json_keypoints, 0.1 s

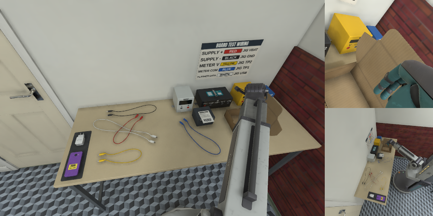R 631 -327 214, -1 1 -100, 54 -84 -1, 36, tips 15 22 122, 21 73 123, 4 73 123, -12 73 120, -27 73 107. Base. Head 0 46. Camera 34 170 849, 69 0 -72, 0 -100 0
{"arm": {"points": [632.1, -327.6, 333.5, 616.3, -303.4, 213.8, 646.3, -350.4, 213.3], "thumb": [14.9, 22.0, 121.8], "index": [21.2, 72.9, 122.9], "middle": [4.0, 72.7, 122.6], "ring": [-12.4, 73.2, 119.8], "little": [-26.8, 73.3, 107.2]}, "base": [0.0, 0.0, 0.000], "head": [0.000, 0.804]}

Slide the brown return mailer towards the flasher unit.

{"arm": {"points": [653.9, -315.3, 283.1, 641.4, -289.8, 163.2, 664.8, -340.5, 163.0], "thumb": [15.0, 21.8, 121.9], "index": [21.2, 73.0, 122.9], "ring": [-12.5, 73.2, 119.8], "little": [-26.6, 73.2, 107.2]}, "base": [0.0, -0.3, 0.000], "head": [-0.002, 0.804]}
